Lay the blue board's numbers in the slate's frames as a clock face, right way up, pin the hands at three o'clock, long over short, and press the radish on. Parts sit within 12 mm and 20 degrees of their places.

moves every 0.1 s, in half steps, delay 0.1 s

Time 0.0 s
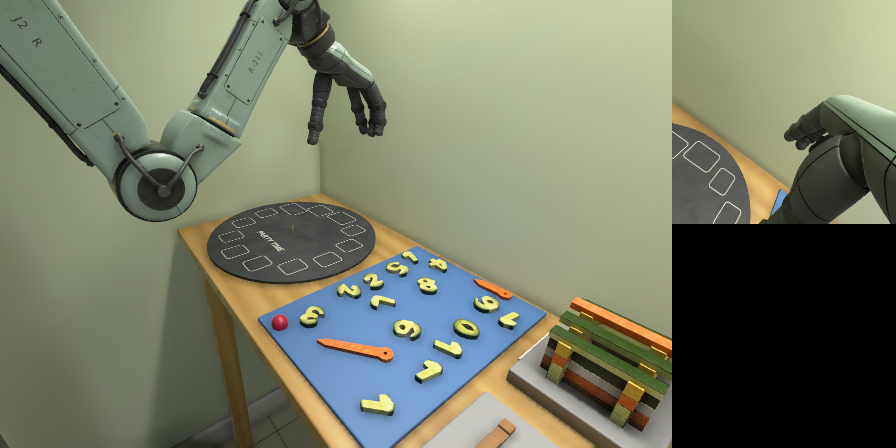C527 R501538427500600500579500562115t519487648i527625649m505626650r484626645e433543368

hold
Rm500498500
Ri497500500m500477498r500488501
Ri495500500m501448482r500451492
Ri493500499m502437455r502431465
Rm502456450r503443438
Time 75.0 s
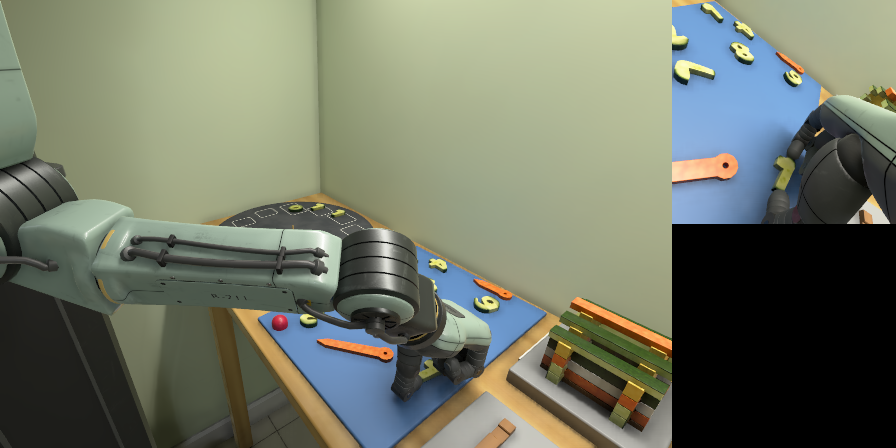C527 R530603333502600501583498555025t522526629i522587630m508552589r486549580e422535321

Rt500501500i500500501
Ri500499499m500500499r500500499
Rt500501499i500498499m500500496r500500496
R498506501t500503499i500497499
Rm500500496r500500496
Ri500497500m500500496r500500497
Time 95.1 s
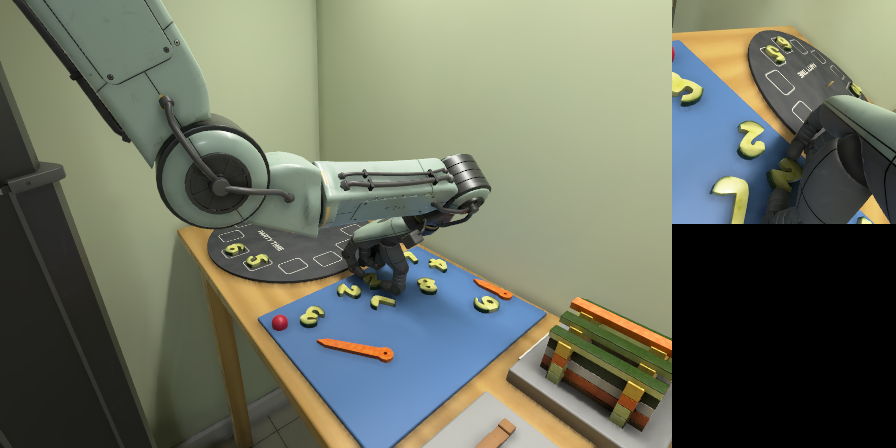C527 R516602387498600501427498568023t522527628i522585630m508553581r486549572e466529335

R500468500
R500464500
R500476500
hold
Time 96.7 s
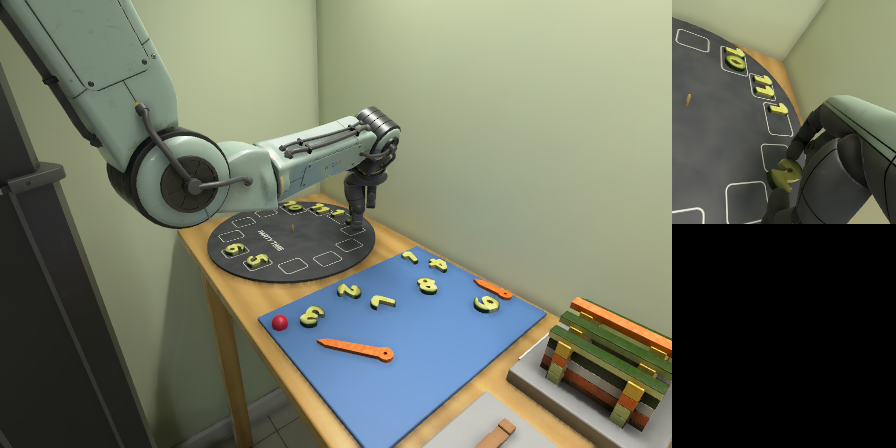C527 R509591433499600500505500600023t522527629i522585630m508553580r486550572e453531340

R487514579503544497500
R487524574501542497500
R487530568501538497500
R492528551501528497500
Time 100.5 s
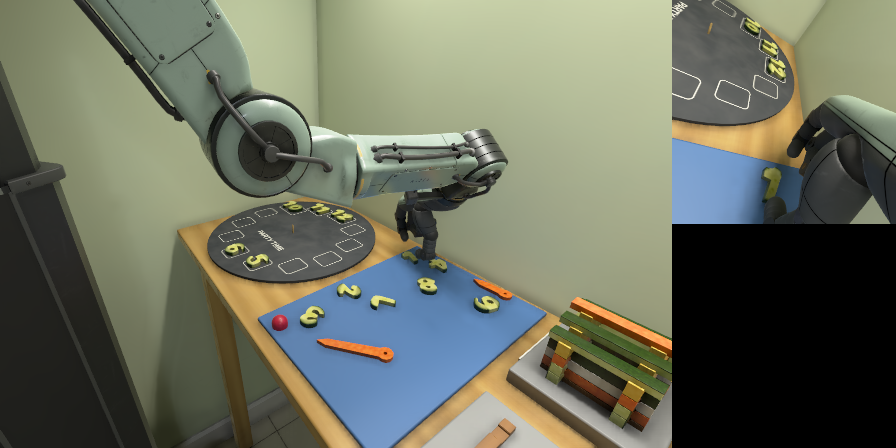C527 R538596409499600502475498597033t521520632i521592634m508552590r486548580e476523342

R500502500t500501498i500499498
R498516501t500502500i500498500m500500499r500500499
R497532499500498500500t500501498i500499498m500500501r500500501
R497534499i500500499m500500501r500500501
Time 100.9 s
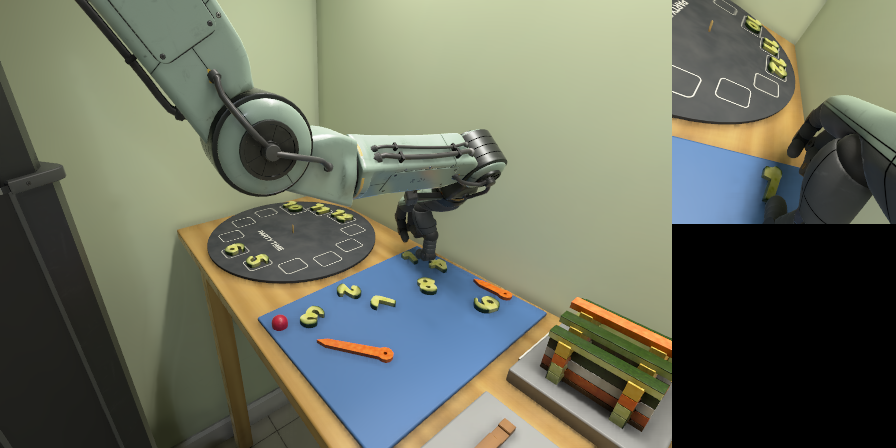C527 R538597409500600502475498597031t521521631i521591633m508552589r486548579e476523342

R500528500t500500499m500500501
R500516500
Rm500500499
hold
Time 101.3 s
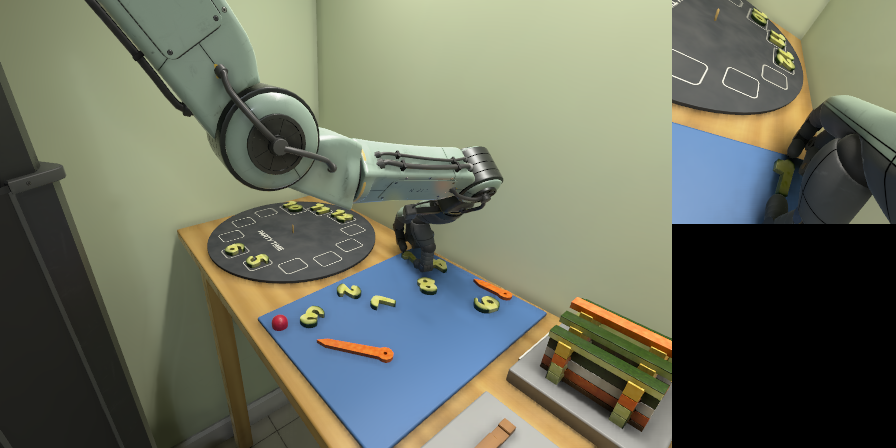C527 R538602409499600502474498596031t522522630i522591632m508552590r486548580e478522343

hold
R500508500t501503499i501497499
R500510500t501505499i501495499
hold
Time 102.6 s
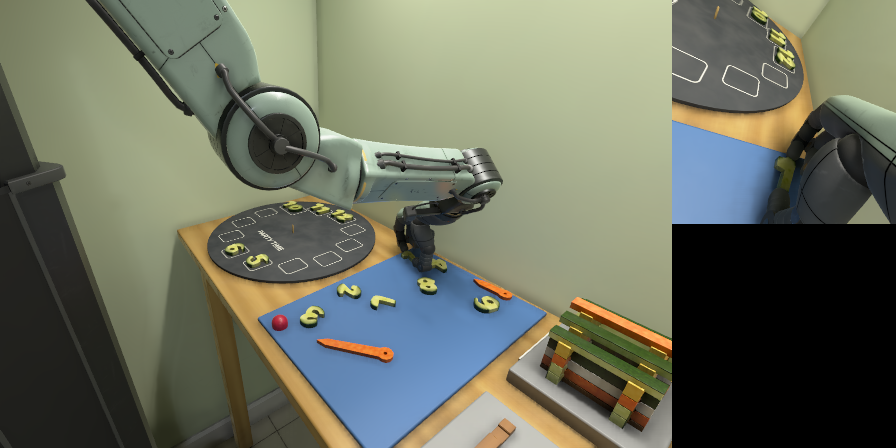C527 R538603409500600502474498597022t522527628i523585630m508553585r486548576e478522343

R497500499m500500497r500501497
R497492499
R499484498
R500476500
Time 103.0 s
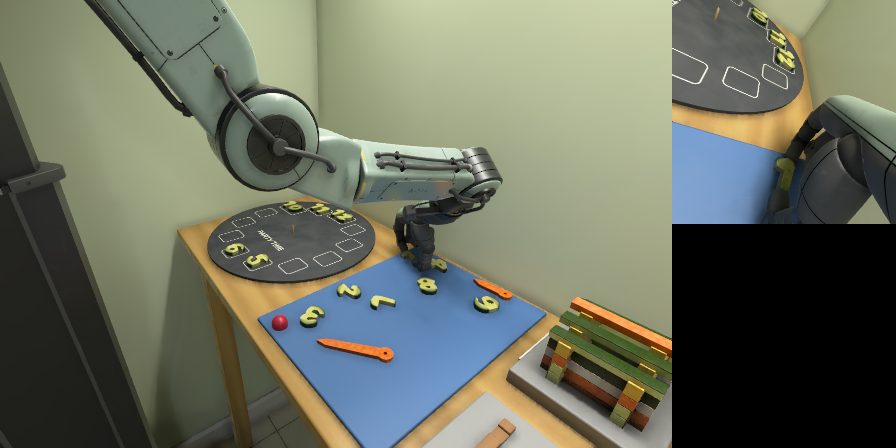C527 R538602409499600502474498597022t522527629i522585630m508553581r486549572e478522342

R500468500
R500464500
R500476500
hold
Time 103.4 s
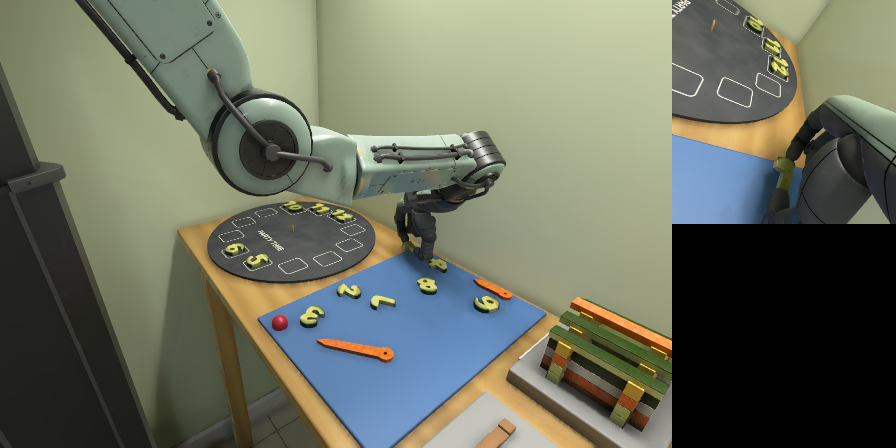C527 R538596409500600502474498596022t522527629i522585630m508553581r486550572e476523342

hold
hold
R485492518500520500500
R468484536500542500500
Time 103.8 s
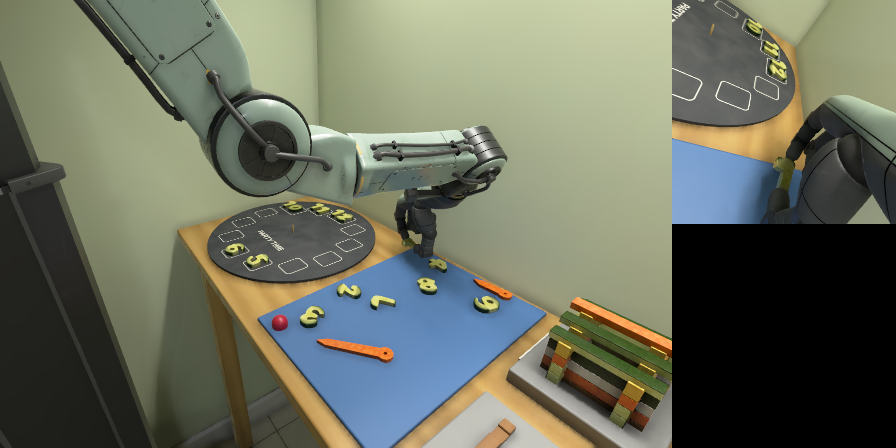C527 R538595410500600502476498597022t522527629i522585630m508553581r486550572e476523342

R457484542500548500500
R458488544502550499500
R461494545502550499500
R464496542500548500500
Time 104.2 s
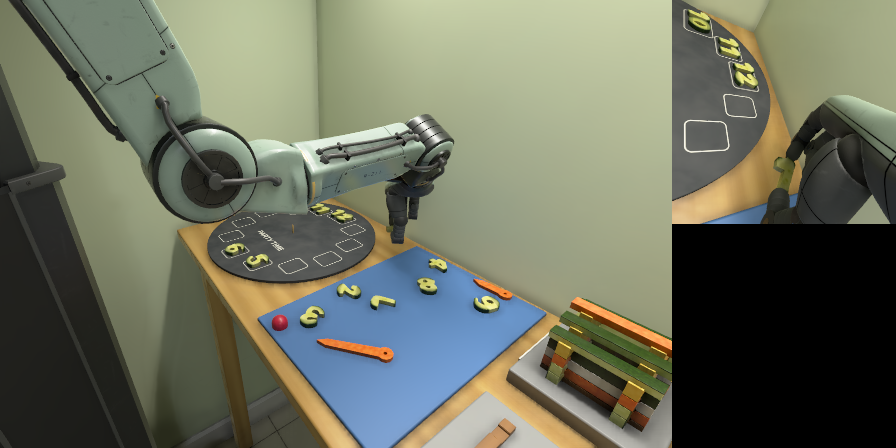C527 R529592419500600502513498599022t522527629i522585630m508553581r486550572e462529339

R465500540500546500500
R466502537501544497500
R466504537499542498500
R468502536500540500500
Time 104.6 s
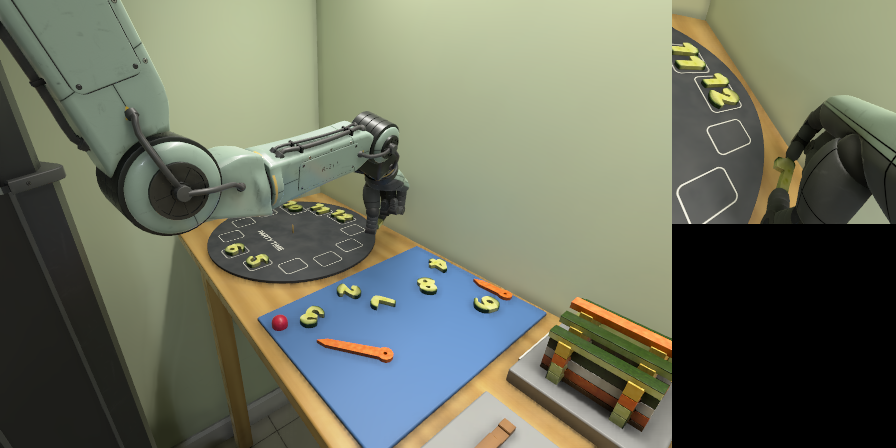C527 R523592427501600501543499590022t522527629i522585630m508553581r486550572e451532337

R468508536502540499500
R468516536502540499500
R468520536500540500500
R470520536500540500500
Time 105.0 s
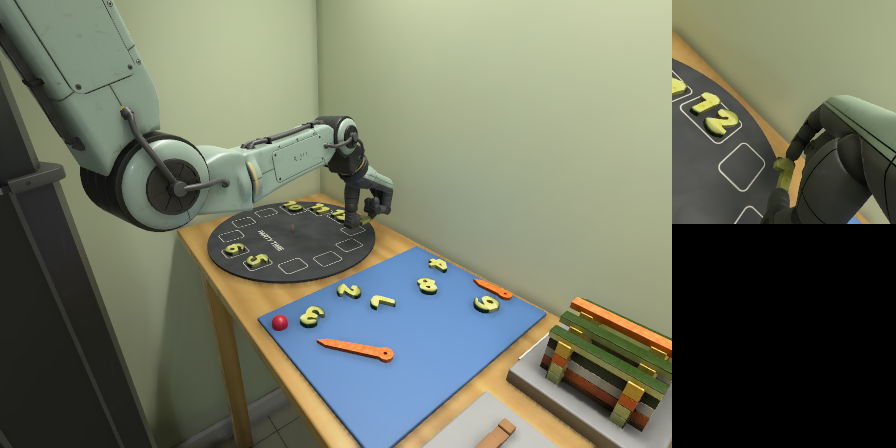C527 R515594435501600501568498573022t522527629i522585630m508553581r486550572e447533340

R474522530502534499500
R481526524502526499500
R489526512500516500500
R495524504
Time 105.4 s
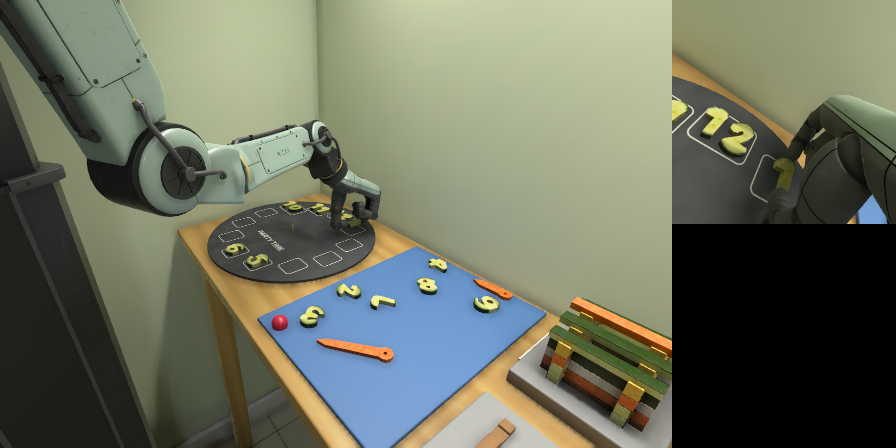C527 R510600442502600501585498552022t522527629i522585630m508553581r486550572e446531345

R500516500
R499508498
R499504498
hold
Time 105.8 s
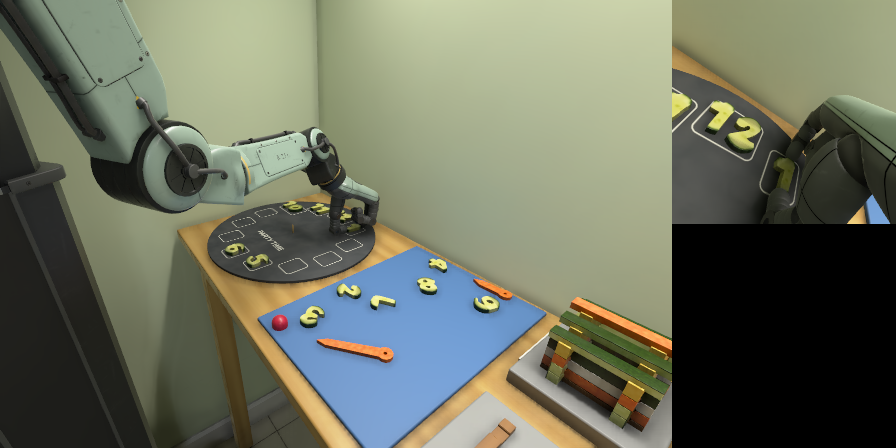C527 R509603442502600501586498551022t522527629i522585630m508553581r486550572e446531347

hold
R500502500t500501500i500498499
R500504500t500501500i500499500
R500502500t500499500i500501500
hold
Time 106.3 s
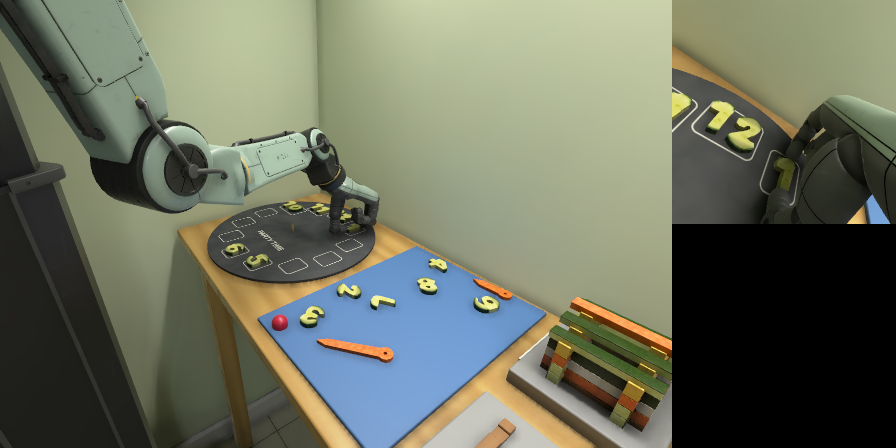C527 R509603442502600501586498551022t522527629i522585630m508553581r486550572e446531347

R500500500t500498500i500502500
R500496500t500498500
R500488500t499495501i499505501
R500480500t499495503i499505503m500500504r500499503
R500476500m500500506r500499505
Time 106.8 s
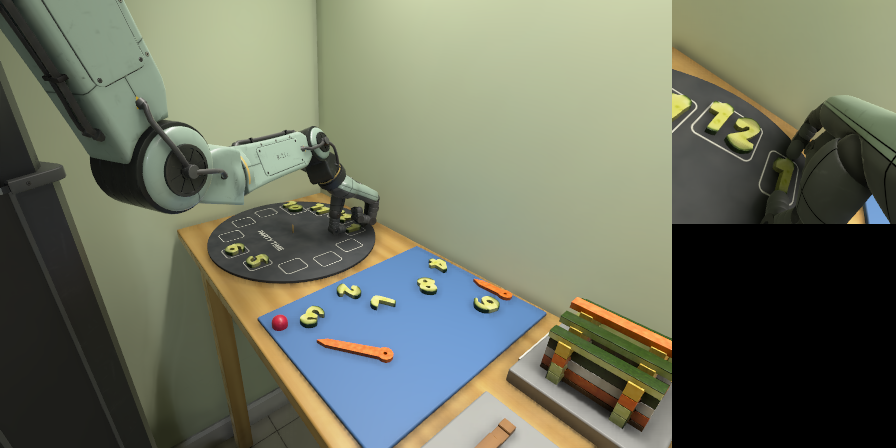C527 R509602442502600501586498551027t522524629i522588630m508553581r486550572e446531346

R499472496m500500506r500499506
R499470477500504500500m500500504r500500504
R496470451500510500500m500500503
R492474416500516500500r500500501
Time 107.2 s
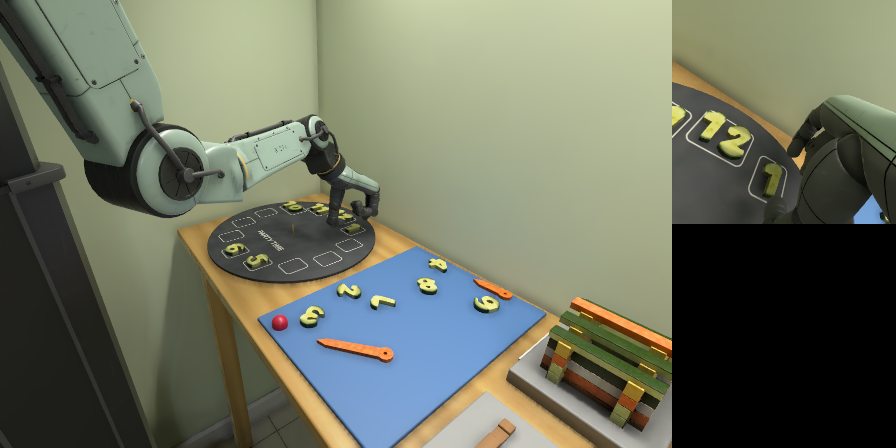C527 R509596440502600501587498550032t521521632i521592633m508552588r487548578e445532344

R489480388500520500500r500500501
R488490373498524501500
R487496371498524501500
R488502373498524501500
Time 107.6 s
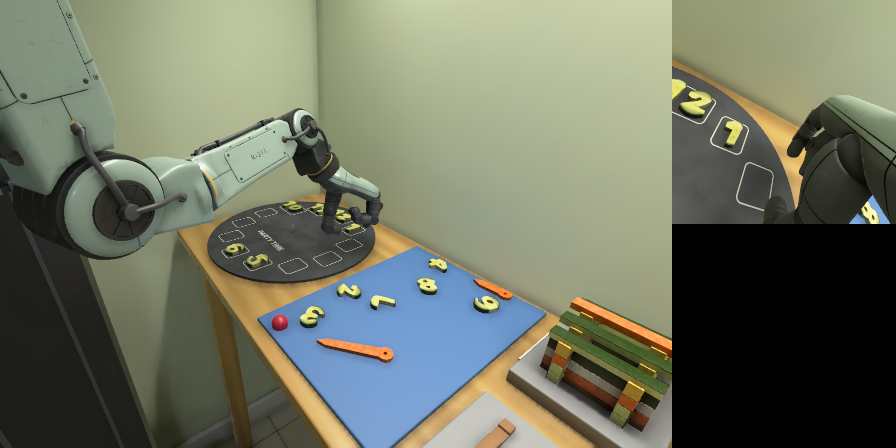C527 R507591418502600501593498537032t521521632i521592633m508552589r487548579e437535327

R489508375498524501500
R489512383497522499500
R490518398497520499500
R494520428500514500500
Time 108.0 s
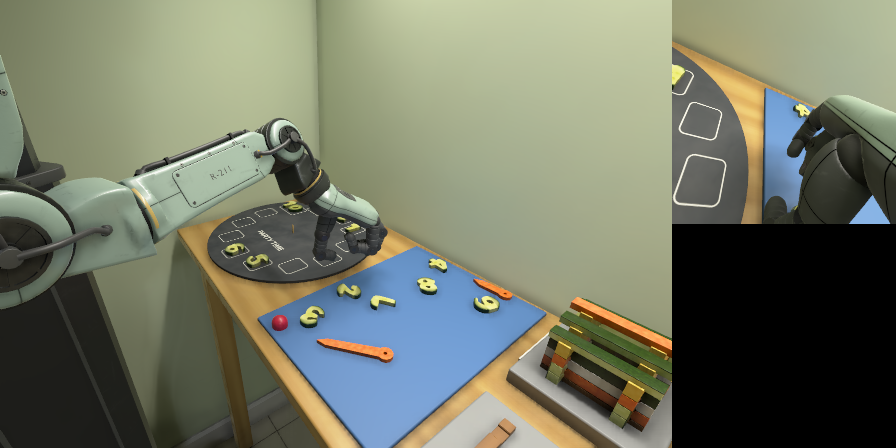C527 R504592391502600500598498520032t521521632i521592633m508552589r487548580e425535309

R496518457500508500500
R498510482
R500504494
hold
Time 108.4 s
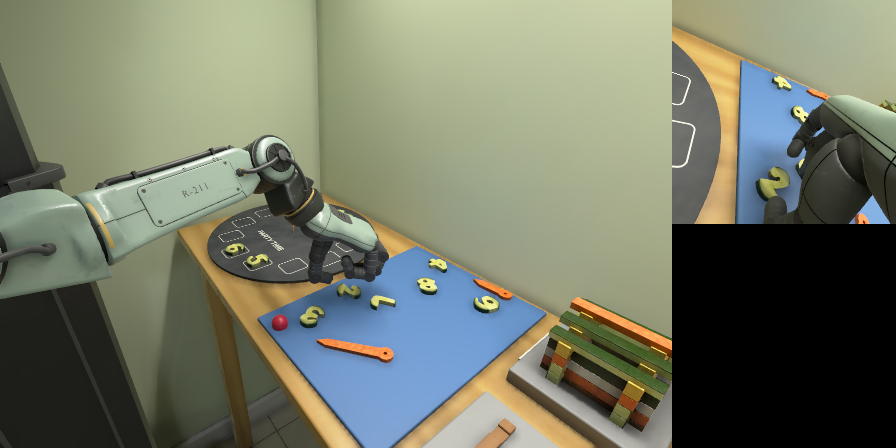C527 R503595380502600501599498513032t521521632i521592633m508552589r487548580e420534303

R500500500
R500502500t500501500i500499500
R500518500t500501499i500499499
R501534502500502500500
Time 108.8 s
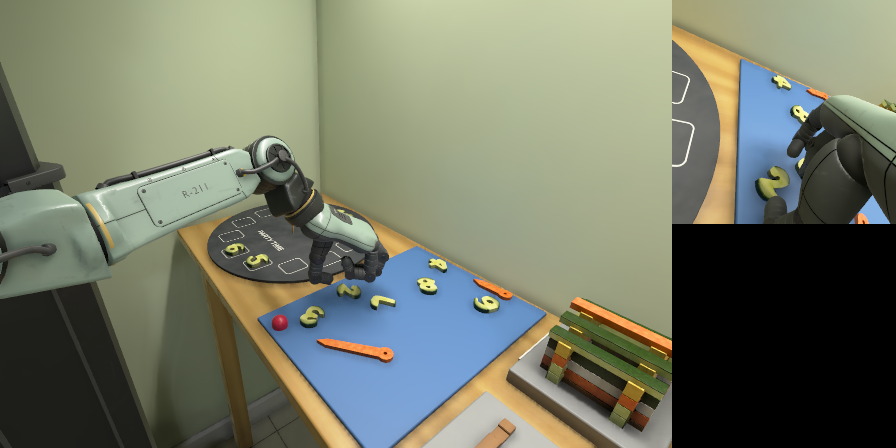C527 R503596380502600500599498513032t521521632i521592633m508552589r487548580e420534303

R501534502
R500526500
R499514498
hold
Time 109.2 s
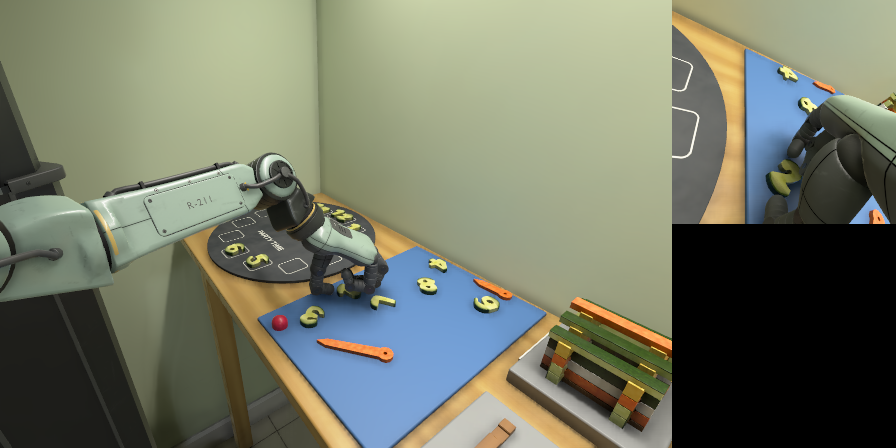C527 R503602380502600500599498512031t521522630i521591632m508552589r487548580e420534304

hold
R499506498t501503499i501497499
R499508498t501504499i501495499
R499508498t501504499
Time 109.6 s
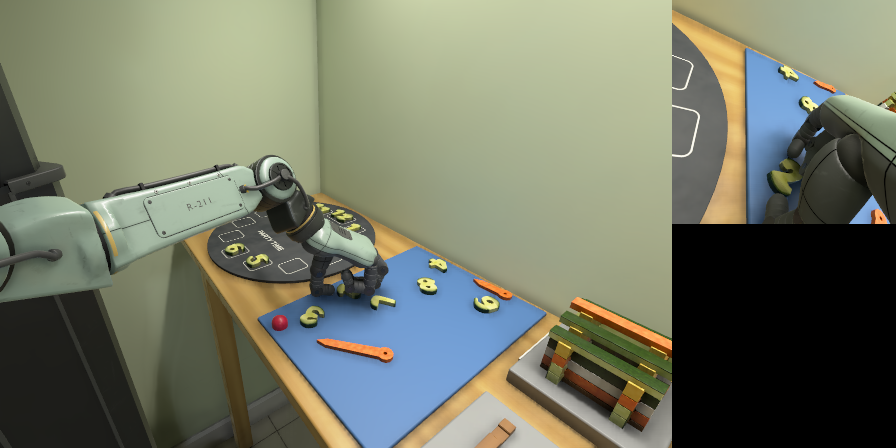C527 R503603380502600501599498513029t522523629i522589631m508552589r487548580e420534304

R497506499498500501500i500496500
R497506499i500495500
Rt500504500
Rt500501500i500499500
Rt500502499i500498499m500500497r500500497
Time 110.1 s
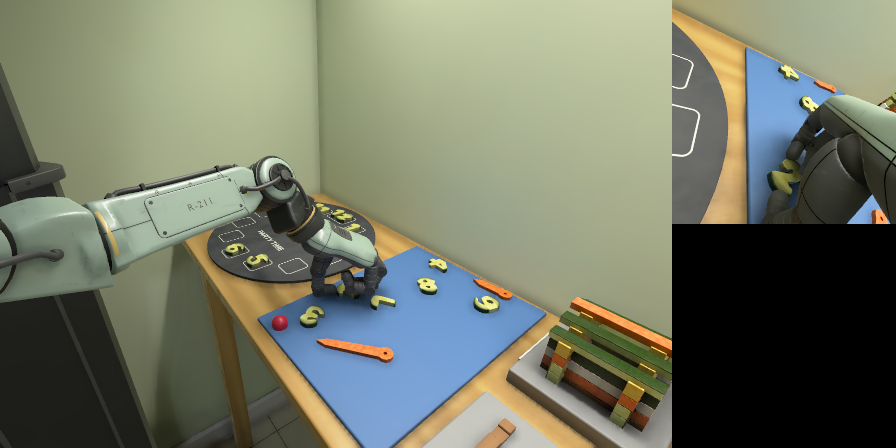C527 R503603380502600500599498512024t522526629i522585630m508552589r487548580e421534304

Rm500500496r500500496
Rt500503500i500497500m500500496
Rm500500496r500500497
Rm500500496r500500497
R499498498
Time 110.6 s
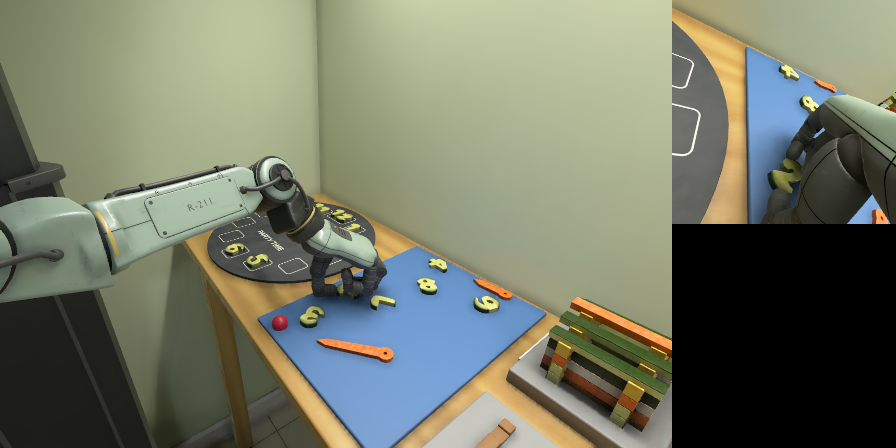C527 R503603380502600500599498512023t522527628i522585630m508552584r487549575e421534304

R499492498i500497499m500500497r500501498
R500484500
R500476500m500501500
R498468501i500498500m500500501
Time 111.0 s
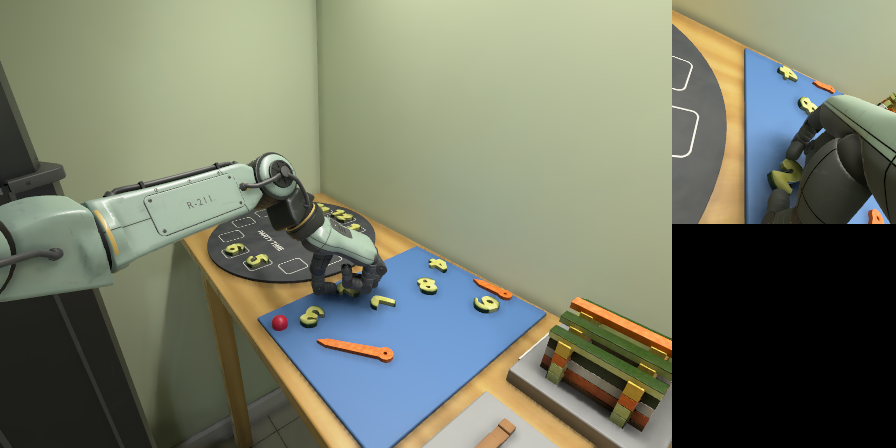C527 R503601380502600500599498512023t522527629i522585630m508553580r487549572e420534304

R500464500
R500478500m500500501r500500501
R500494500
hold
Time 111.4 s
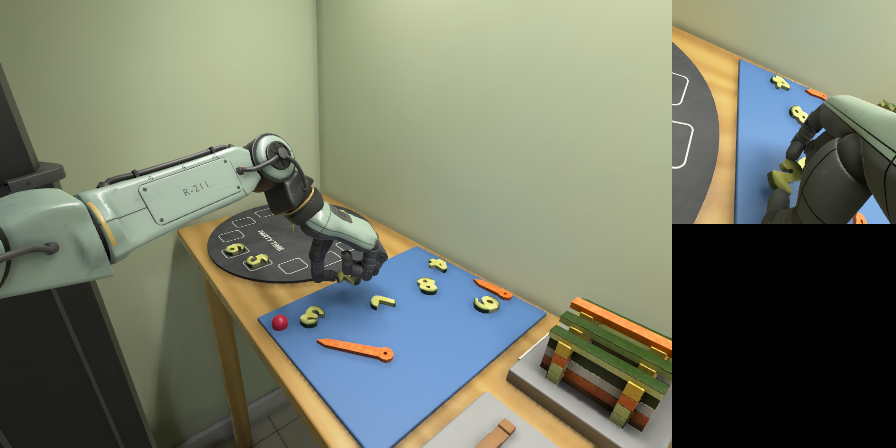C527 R503595380502600500599498513023t522527629i522585631m508553581r487550572e420534303

hold
R502490525500486500500
R503482552500470500500
R505484581500452500500
R505490602500438500500
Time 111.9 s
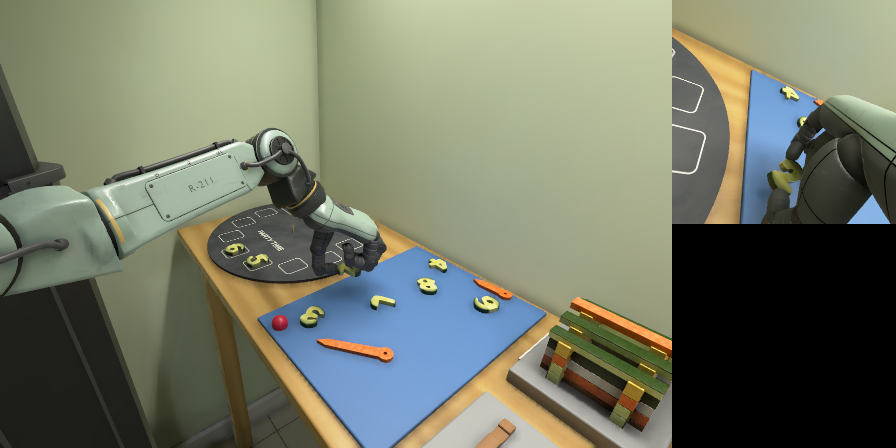C527 R504593385502600500597498523023t522527629i522585631m508553582r486550573e422534306

R508496609500434500500
R508502609503434501500
R507516601503440501500t501503499i501497499
R506530591503446501500i501496499r500500499
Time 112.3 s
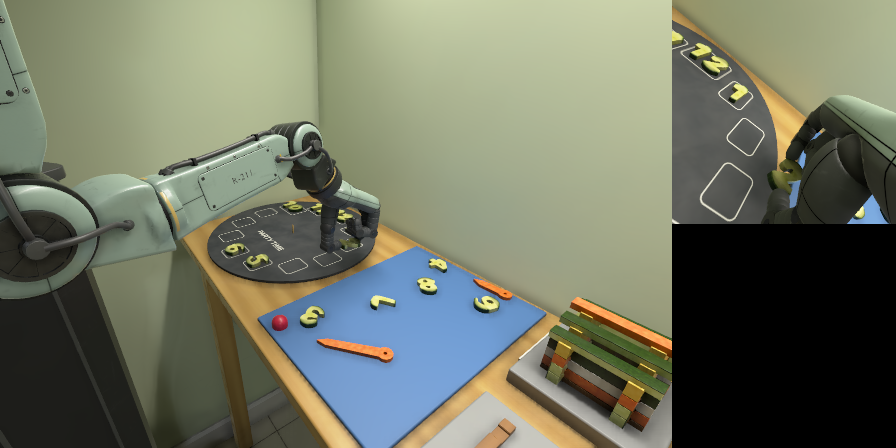C527 R505592408502600500575499566023t522527629i522585631m508553582r486550573e431536317

R504534566503458501500m500500499
R503528539503474501500t500503499
R500526517503488501500r500501499
R499524504
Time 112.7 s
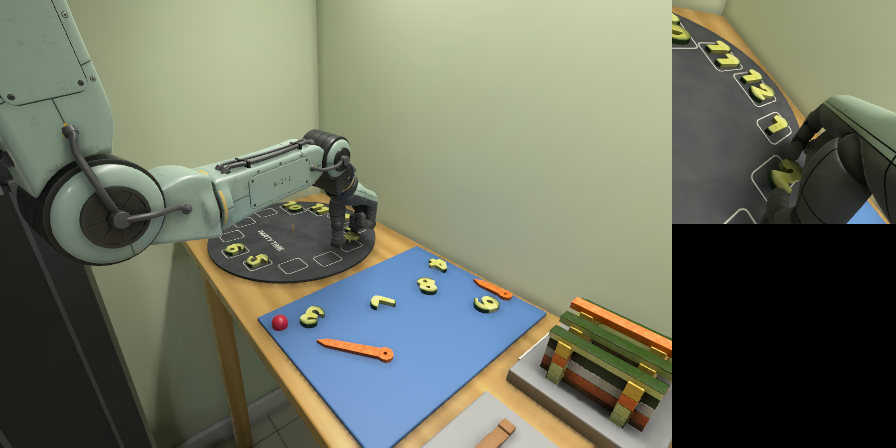C527 R506599424501600501551499586022t523527629i523584631m508553581r486550572e440535328

R499516498i500497499
R499510498
R500506500m500500501r500499501
hold
